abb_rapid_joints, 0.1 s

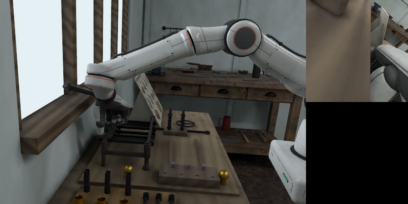R joints -11 54 60 -70 90 91, 791 -22 96, 8 -8 -99, -1 -100 8, 10, tips 24 45 154, 25 89 157, 9 62 102, -14 56 89, -31 55 82. Torso joints 511. Base. Camera 476 891 481, 15 -96 -26, -98 -16 5
MoveAbsJ [-10.8,54.2,60.0,-70.0,90.4,91.2], vmax, fine, tool0;
g_MoveTo 9.7;
Set_thumb [24.1,44.8,154.3];
Set_index [24.7,89.2,157.0];
Set_middle [8.8,62.3,102.0];
Set_ring [-13.9,55.8,89.2];
Set_little [-30.6,55.4,81.6];
Set_torso [511.0];
Set_base [0.0,0.0,0.0];

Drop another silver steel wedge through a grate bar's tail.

g_MoveTo 9.5;
Set_thumb [24.2,45.2,154.3];
Set_index [24.7,88.7,156.8];
Set_middle [9.0,61.7,105.4];
Set_ring [-13.9,56.5,92.7];
Set_little [-30.4,55.3,84.7];
Set_base [-0.1,0.0,0.0];
